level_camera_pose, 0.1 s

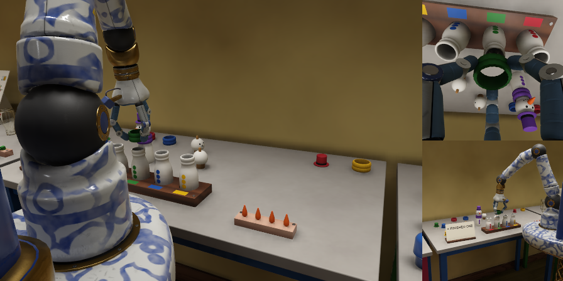R -202 247 828, 4 99 10, -62 -5 78, 43, tips 0 -30 146, 26 15 146, -26 14 146. Base. Camera 392, -1 31 95, 100 4 0
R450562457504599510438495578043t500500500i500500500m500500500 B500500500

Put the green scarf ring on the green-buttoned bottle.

R448564457503599510438494578028t500515495i481488491m521491491
